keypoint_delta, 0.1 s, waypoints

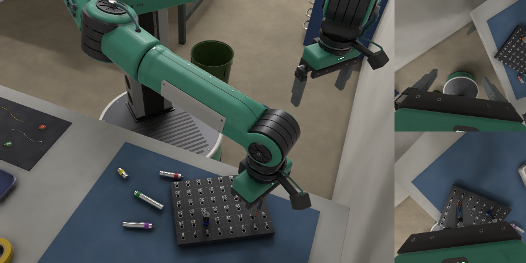R 126 663 389, 0 100 -1, -75 -1 -66, 12. L 271 550 605, 0 100 0, -90 0 -44, 110. Camera 729, 1 75 66, 100 -1 0

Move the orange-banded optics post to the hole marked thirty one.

R490490500491500492508500508 L500500500500500501500500500
